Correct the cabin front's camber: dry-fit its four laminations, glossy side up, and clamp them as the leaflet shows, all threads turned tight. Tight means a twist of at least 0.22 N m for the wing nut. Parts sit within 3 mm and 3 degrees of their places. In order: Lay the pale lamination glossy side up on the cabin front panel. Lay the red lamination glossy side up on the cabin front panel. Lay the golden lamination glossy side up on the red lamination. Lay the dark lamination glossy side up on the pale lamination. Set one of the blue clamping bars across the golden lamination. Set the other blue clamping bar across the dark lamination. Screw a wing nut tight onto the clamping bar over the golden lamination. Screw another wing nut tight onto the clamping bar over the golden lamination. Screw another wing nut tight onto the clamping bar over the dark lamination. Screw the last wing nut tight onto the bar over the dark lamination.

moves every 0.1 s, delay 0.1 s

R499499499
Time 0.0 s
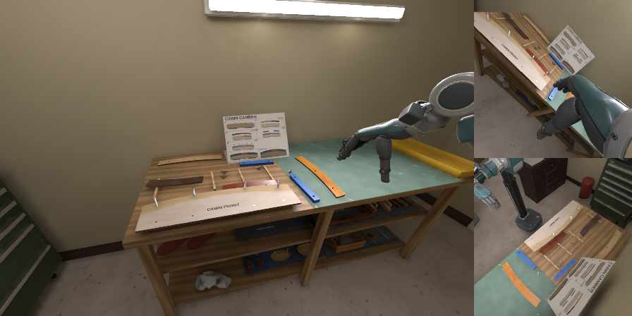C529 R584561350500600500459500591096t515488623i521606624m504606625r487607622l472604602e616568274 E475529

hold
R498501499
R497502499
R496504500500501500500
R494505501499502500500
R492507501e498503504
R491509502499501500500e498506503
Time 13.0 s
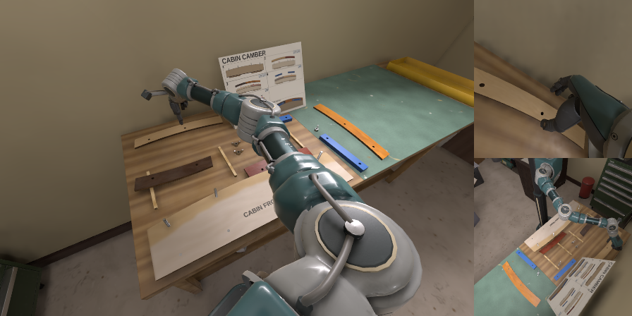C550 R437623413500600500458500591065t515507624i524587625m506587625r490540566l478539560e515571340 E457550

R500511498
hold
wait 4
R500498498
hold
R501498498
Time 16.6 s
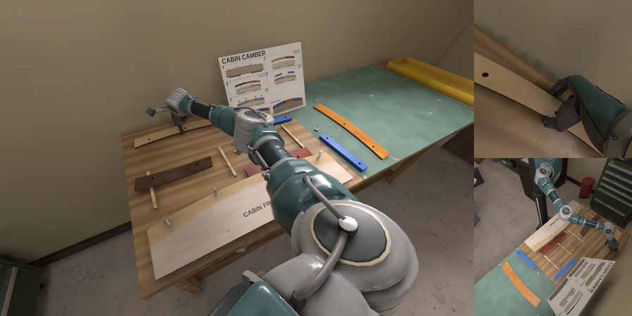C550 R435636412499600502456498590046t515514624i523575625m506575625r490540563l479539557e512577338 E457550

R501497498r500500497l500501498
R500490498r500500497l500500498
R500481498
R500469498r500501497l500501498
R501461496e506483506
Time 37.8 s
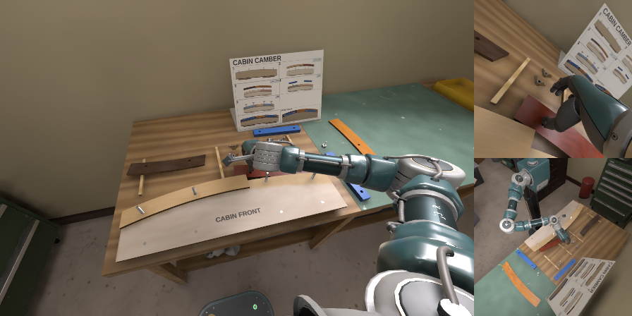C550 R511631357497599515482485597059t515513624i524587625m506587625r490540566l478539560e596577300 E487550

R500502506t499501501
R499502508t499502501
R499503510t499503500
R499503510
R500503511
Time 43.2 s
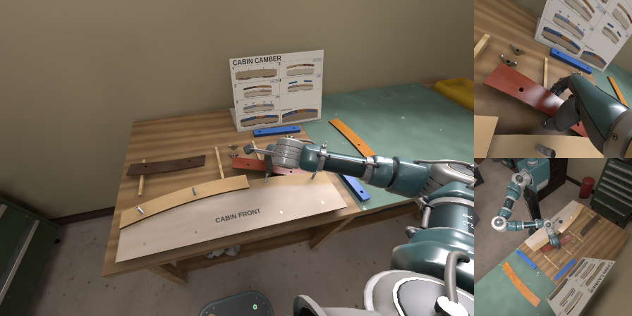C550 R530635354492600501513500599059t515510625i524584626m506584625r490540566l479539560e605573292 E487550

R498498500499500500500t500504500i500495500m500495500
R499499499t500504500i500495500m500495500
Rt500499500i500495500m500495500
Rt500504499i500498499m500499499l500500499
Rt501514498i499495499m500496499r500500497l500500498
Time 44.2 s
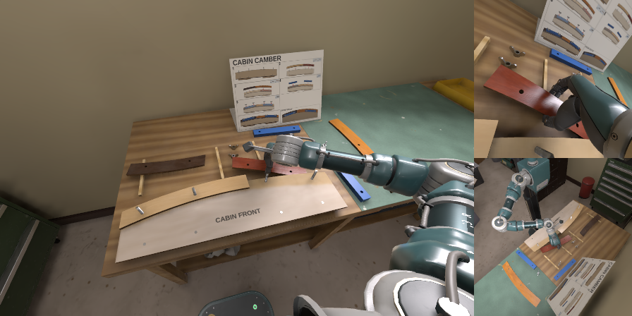C550 R529634355492600500513501599046t515516624i524577626m506577625r490540563l479539557e604573293 E487550

R499498499r500500497l500500498
R498497499500499500500
R496496499500496500500t502524495i499488498r500501497l500501498
R494496499500493500500
R494496499500490500500
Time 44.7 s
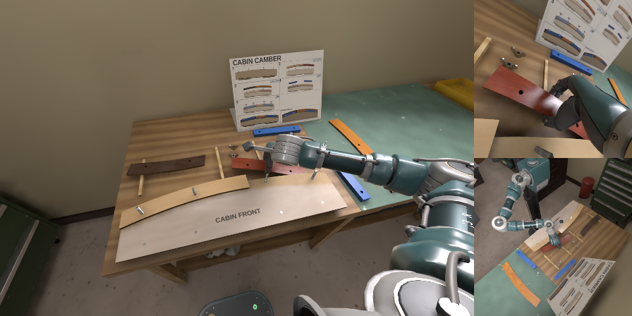C550 R529633355492600499511501599046t515515624i524576626m506576625r490540559l479540553e605573293 E487550

R494496499500489500500r499501499l500501498
R495496500501490500500
R495495500501492500500
R496490499500495500500r500501499
R498482498t503525495i499486498m499487497
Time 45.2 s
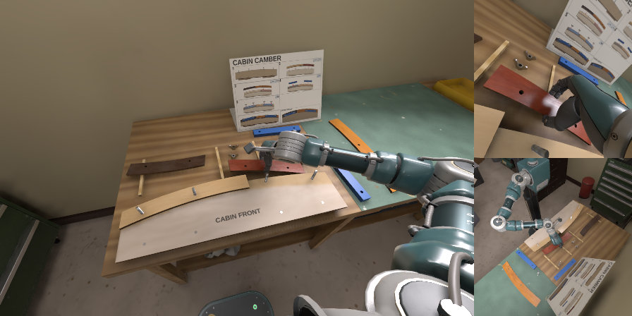C550 R526632355492600499494501600045t515516624i524576626m506576625r490542557l478541551e605571292 E487550

R500473497t502522495i499488497m500486496r500501499
R503466495
R509460489501499499500
R516461482501499497500
R524472475501500496500
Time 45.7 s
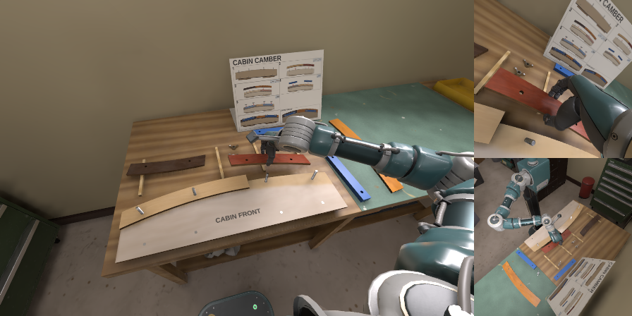C550 R528618353493600499492501600041t514519624i524573625m507576626r490543556l478541551e608566290 E487550

R528486471501500495500
R527497472501500496500
R522502477501500497500t504522495
R514506484
R508508490
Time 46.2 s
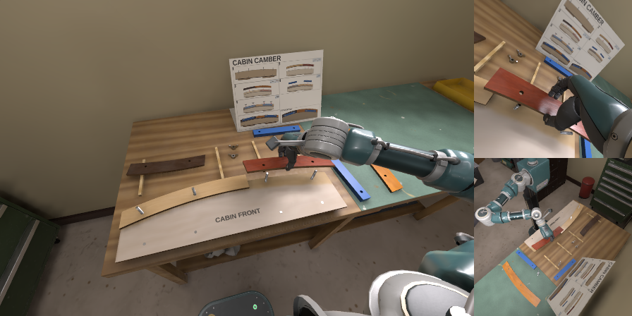C550 R541611341499600501492499600041t514519624i524573625m507576626r490543556l478541551e617558277 E487550

R503506495
R501502498
hold
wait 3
Rt504522495m499485495
hold
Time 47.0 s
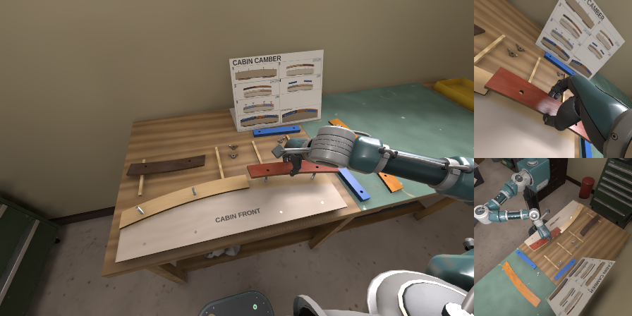C550 R543613339500600501492499600041t515519624i524573625m507576626r490543556l478541551e619557274 E487550

hold
R499497498505501500500
R499496497510502500500
R500495495512502500500
R500496494510501500500
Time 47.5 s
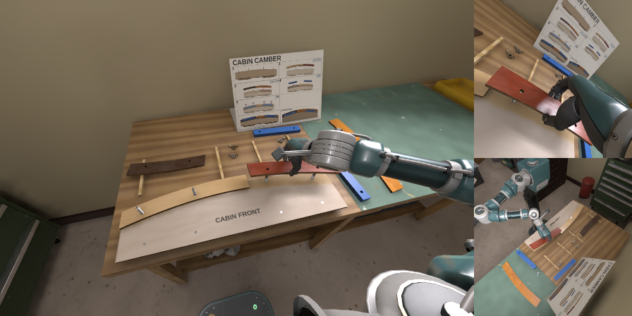C550 R543613339499600507493493600041t516518624i524573625m506575626r490543556l478541551e619557272 E487550

R499498495506501500500
R499499497
hold
hold
hold
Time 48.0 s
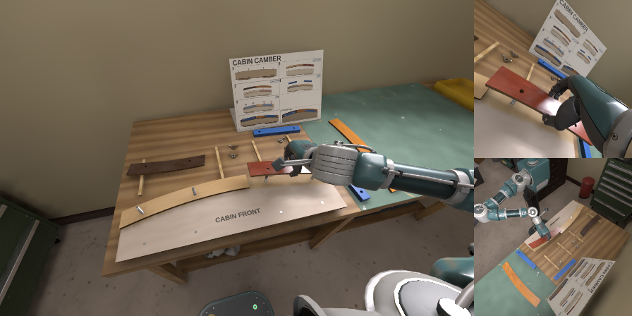C550 R543612338499599517495483598041t516518624i524573625m506575626r490543556l478541551e620556270 E487550

R499499499
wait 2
R499502499500498499500
R499504499500496499500
R499506499
R499505499
R499504499
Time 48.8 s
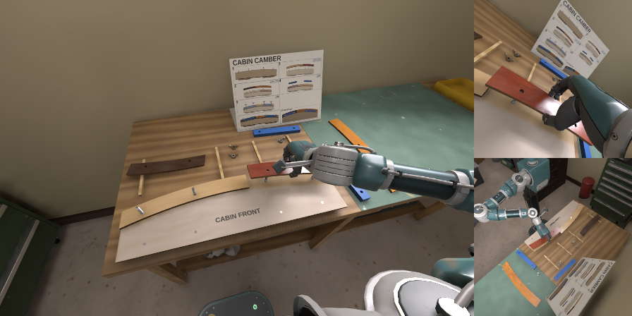C550 R543613338500599516491484598041t516518624i524573625m506575626r490543556l478541551e620556270 E487550

R499502499
R499502499500499500500
R499502499
R500502499500500500500
R499502499500502500500
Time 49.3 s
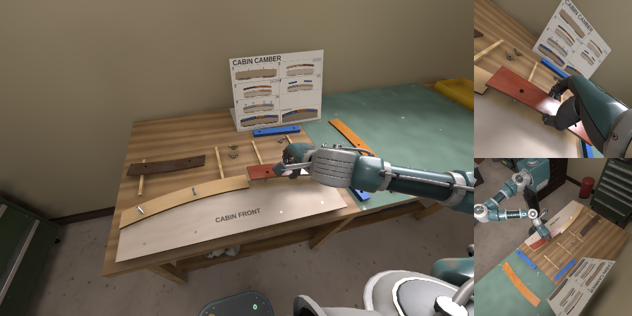C550 R543615338499599516490484598041t516518624i524573625m506575626r490543556l478541551e620556270 E487550

R499503499500501500500t501523495i499488498
R499505499
hold
hold
R499499499501499500500
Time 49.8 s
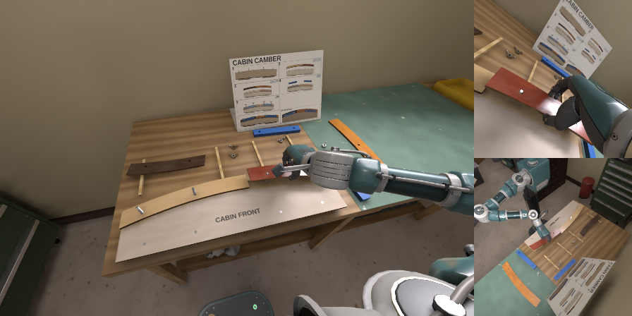C550 R544617338499599516491484598041t515518624i524573626m506575626r490543556l478541551e620557271 E487550

hold
hold
R499504499
R499510499
R499515499
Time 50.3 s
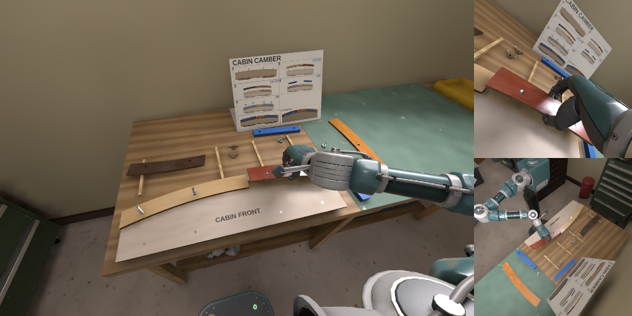C550 R544618338499599517491483598041t516518624i524573626m506575626r490543556l478541551e620557270 E487550

R499517500
R499516500
R500513499
R500508499
R499505500
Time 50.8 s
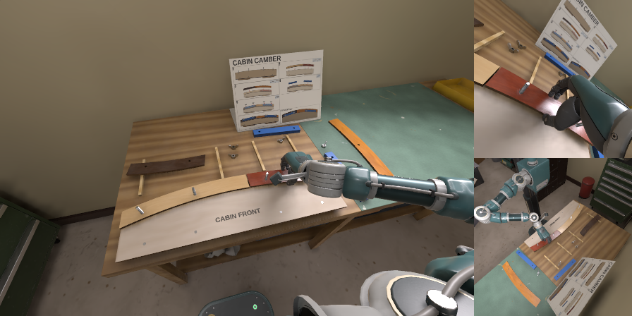C550 R543626338499599517491483598041t516518624i523573626m506575626r490543556l478541551e619560272 E487550

hold
hold
Rt501517497i499492498m500489496
R499501499t500506499i500497499m500496499
Rt500499500i500501500m500501500
R499500500i500501500m500501500
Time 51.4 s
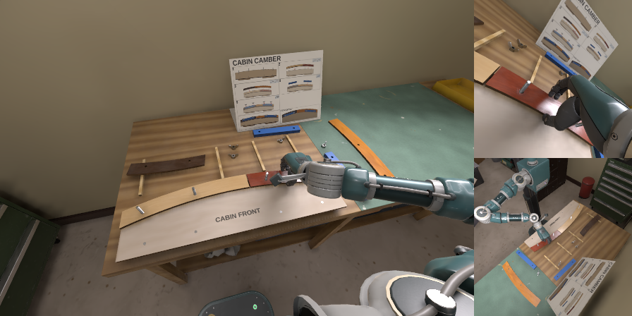C550 R544626339499599516491484598041t516518624i523573626m506575626r490543556l478541551e619560272 E487550

R499497499t500498500i500503500m500503500
R500493499t500497500i500503500m500503500
R499485499t500495500i500507500m500506500r500499501l500499501
R499479499t500490500i500512500m500510500r500497503
R499483498i500511500r500498506l500499504
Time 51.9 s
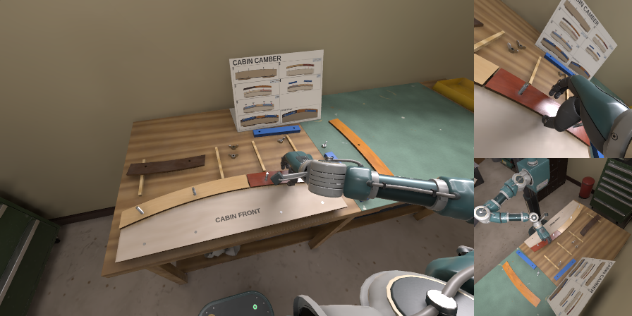C550 R544624338499599517491483598049t515514624i523577626m506579626r490542556l478541551e620559271 E487550

Rt500495500l501499504
Rl501499506
Rr500500502
R499498499t500501501i500499500r500500502l500499504
R503489501m500499500r500500502l500500502
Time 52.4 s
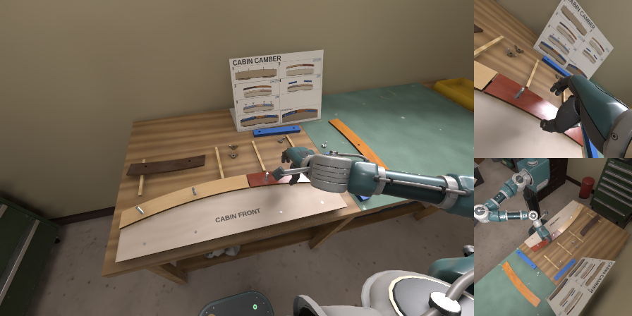C550 R544619338499599517491483598067t515506624i523588626m506587626r490540562l479539557e620558270 E487550

R509479504500501500500t500501500r500500502
R522477510500505500500r500500502
R534480515499511500500
R546487521498517500500
R552492525498522500500
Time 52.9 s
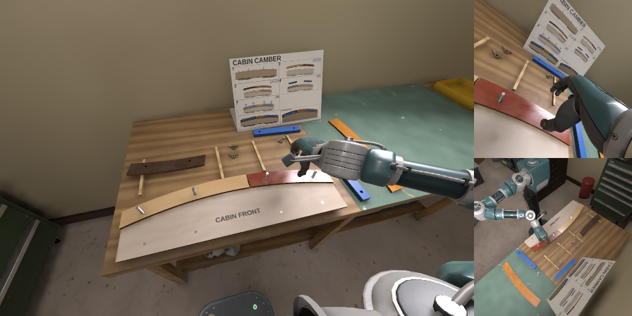C550 R552612343500599516498484599065t515507624i523587626m506587626r490540565l478539559e622553266 E487550

R555496527498526501500
R556498527497529501500
R556499527497531501500
R557499527497532501500
R557499527497533501500
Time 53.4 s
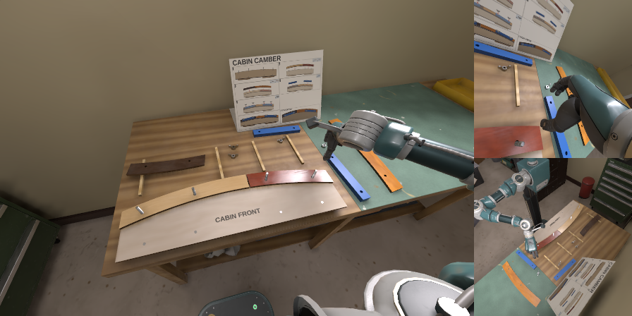C550 R580610356504599510542489590065t515507624i523587626m506587626r490540566l478539559e622553266 E487550

R557499526498533502500e492508522
R556499526498532502500e491506524
R557499527499530502500
R556504527499528502500
R554511526499525502500
